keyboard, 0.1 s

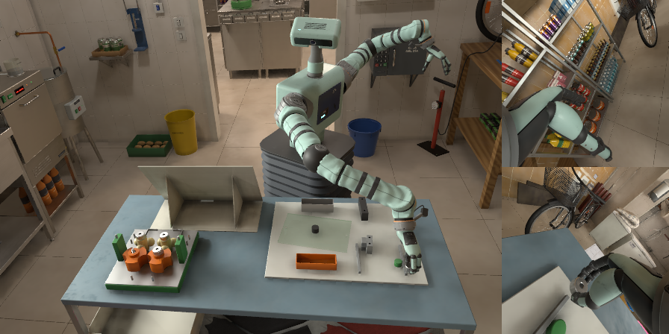R 403 945 887, 0 100 0, 3 0 -100, 22, tips 12 21 104, 20 56 106, 5 56 105. L 777 674 1787, 0 100 0, -78 0 63, 81, tips 13 10 103, 18 -89 104, 3 -89 105. Base. Camera 1003, -5 53 85, 100 9 0

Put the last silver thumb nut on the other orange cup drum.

R> a18 r10 x15
